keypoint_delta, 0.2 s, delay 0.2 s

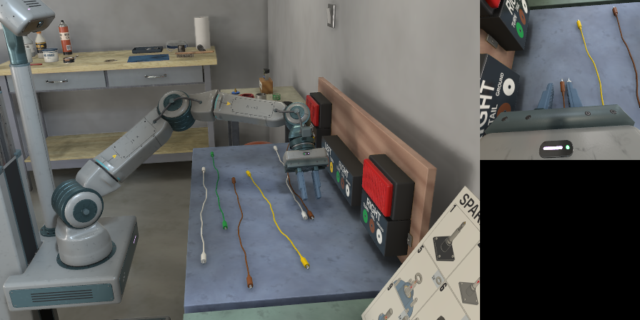R 167 533 1073, 9 75 -66, -99 0 -13, 25. Base. Camera 589, -1 37 93, 100 4 0

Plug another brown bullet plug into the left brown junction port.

R503530490499500501499500501 B500500500
